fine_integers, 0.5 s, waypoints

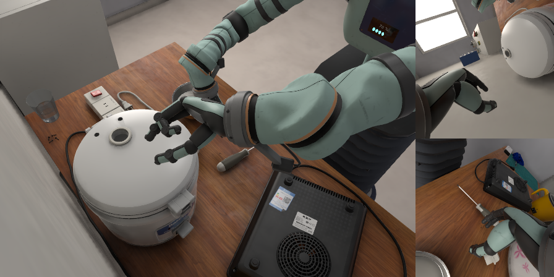R 445 -231 84, -9 -25 -96, 7 96 -26, 52, tips 13 8 104, 20 73 105, 5 72 105. L 723 -47 426, 85 -25 -47, 28 96 0, 15, tips 13 -20 104, 13 -59 105, 5 -37 62. Camera 834 185 778, -39 -45 -80, -76 65 1
44450,-23051,8388,-1236,-30366,3979,5247,1287,769,10449,1981,7321,10546,529,7231,10548,72345,-4680,42618,2931,20426,-1761,1536,1285,-1991,10438,1259,-5895,10504,505,-3678,6249

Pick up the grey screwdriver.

46678,-13994,6596,-1192,-30090,4348,5304,1289,691,10447,1982,7243,10549,535,7259,10549,72382,-4626,42665,2937,20422,-1768,1511,1296,-1987,10440,1242,-5918,10505,499,-3675,6276
